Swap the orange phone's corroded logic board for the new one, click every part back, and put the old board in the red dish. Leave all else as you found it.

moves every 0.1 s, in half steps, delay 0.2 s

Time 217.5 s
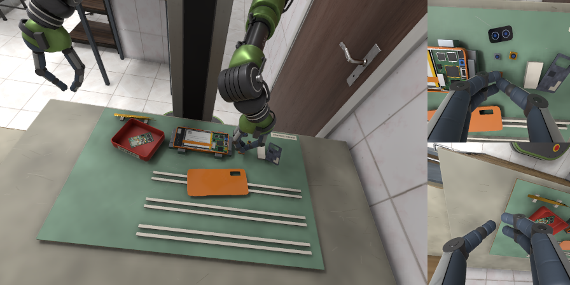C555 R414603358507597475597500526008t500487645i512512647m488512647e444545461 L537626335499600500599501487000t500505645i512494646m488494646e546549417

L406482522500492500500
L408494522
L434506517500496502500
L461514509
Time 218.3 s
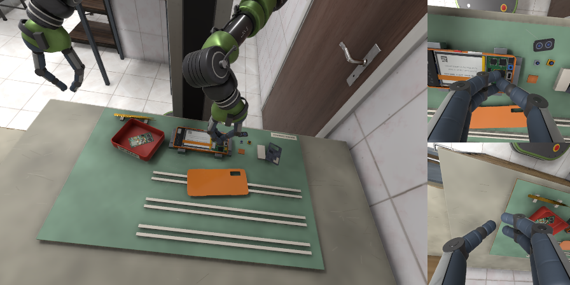C555 R414603358507597475597500526008t500487645i512512647m488512647e444545461 L519623339498600500600502491000t500505645i512495646m488494646e543549415

hold
L508500500
L520498498t500504500i500497500m500497500
L542498494500502498500t500509501i500493501m500493501
L559496489t500510501i500492501m500492501
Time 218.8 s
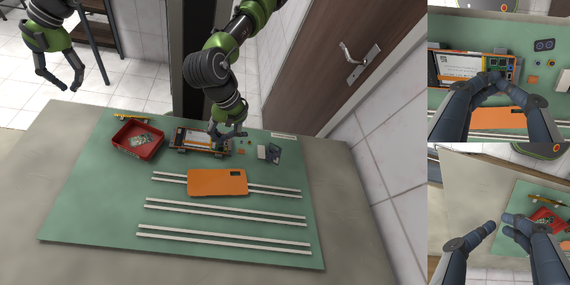C555 R414603358507597475597500526008t500487645i512512647m488512647e444545461 L519623338498600500600502491000t500505645i512495646m488494646e543549415

L573496486500502498500
L574494484500502498500
L561496488
L545498491500502498500
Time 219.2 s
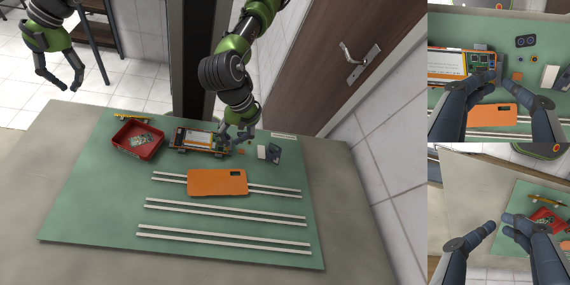C555 R414603358507597475597500526008t500487645i512512647m488512647e444545461 L527623337499600500599501490009t500514646i512488647m488488647e544549416

L526498497
hold
hold
hold
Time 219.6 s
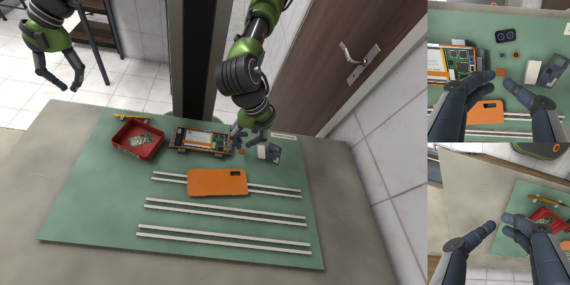C555 R414603358507597475597500526008t500487645i512512647m488512647e444545461 L536622335499600500599501489011t500515646i512486647m488486647e546549417

hold
L500506500
L500514500
L500528502500502500500
L503536504
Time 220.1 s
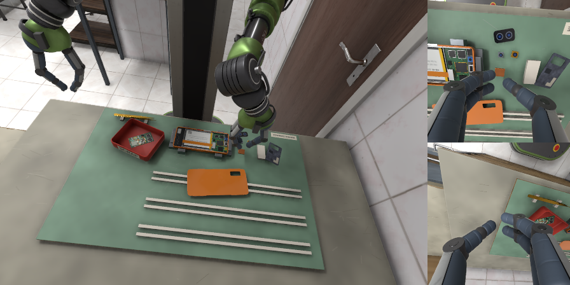C555 R414603358507597475597500526008t500487645i512512647m488512647e444545461 L536623335500600500599500489011t500515646i512486647m488486647e546549417

L503534504
L502526502
L500518502
L500512500
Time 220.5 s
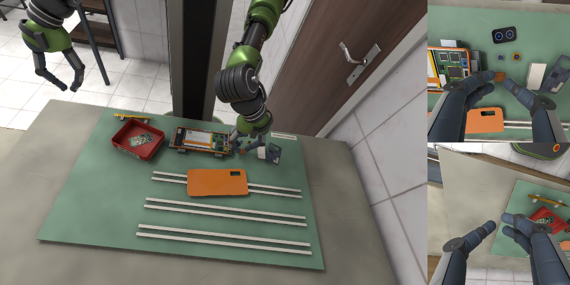C555 R414603358507597475597500526008t500487645i512512647m488512647e444545461 L536628335500600500599500488011t500515646i512486647m488486647e545549416

L500508502
hold
hold
hold
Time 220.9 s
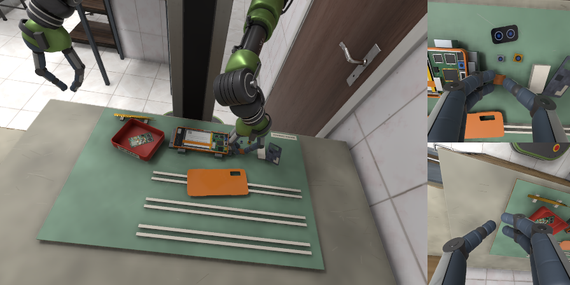C555 R414603358507597475597500526008t500487645i512512647m488512647e444545461 L536630335500600500599500488011t500515646i512486647m488486647e545549415

hold
hold
hold
hold
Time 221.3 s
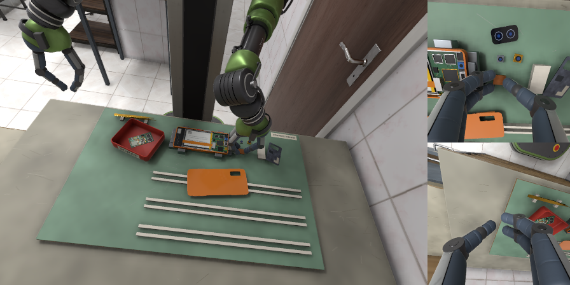C555 R414603358507597475597500526008t500487645i512512647m488512647e444545461 L536630335500600500599500488011t500515646i512486647m488486647e545549415

hold
Lt500495500i500506500m500505500
hold
Lt500495500i500506500m500505500
Lt500494500i500507499m500506500
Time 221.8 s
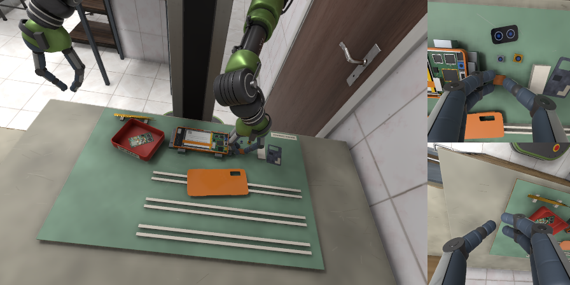C555 R414603358507597475597500526008t500487645i512512647m488512647e444545461 L536630335500600500599500488010t500514646i512487647m488487647e545549415

Lt500499500i500502499m500501500
Lt500496498i500505498m500504498
L500502502t500492495i500508496m500506496
Lt500490495i500510496m500508496
hold
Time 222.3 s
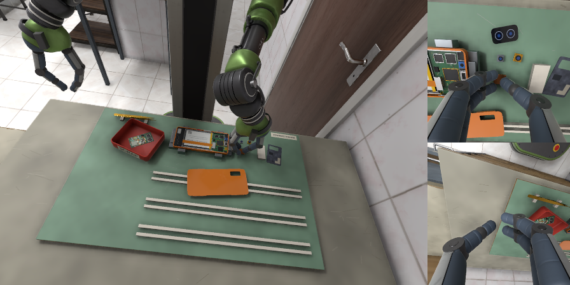C555 R414603358507597475597500526008t500487645i512512647m488512647e444545461 L536630335500600500599500488003t500511646i512490648m488490648e545549415

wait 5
L500498502
L500494502
L500486502
L500478502
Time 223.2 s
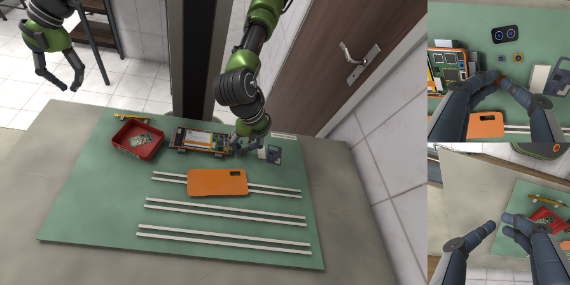C555 R414603358507597475597500526008t500487645i512512647m488512647e444545461 L536630335500600500599500488003t500511646i512491647m488490647e545549415

L497462505
L487450507
L459454512500498498500
L430468517500496498500
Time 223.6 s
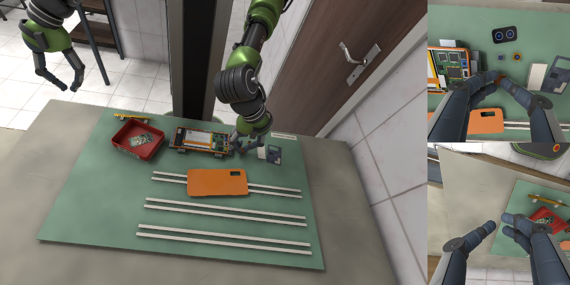C555 R414603358507597475597500526008t500487645i512512647m488512647e444545461 L536627335500600500599500488003t500511646i512491647m488490647e545549416

L414484520500496500500
L414494520500496500500
L438506516
L463516511
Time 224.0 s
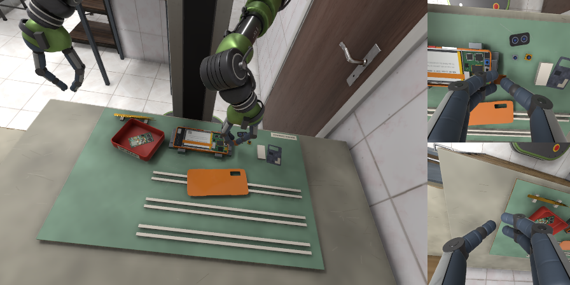C555 R414602358507597475597500526008t500487645i512512647m488512647e444545461 L527621337500600500599499489003t500511646i512491647m488490647e544549416

L485516507500498502500
hold
hold
hold
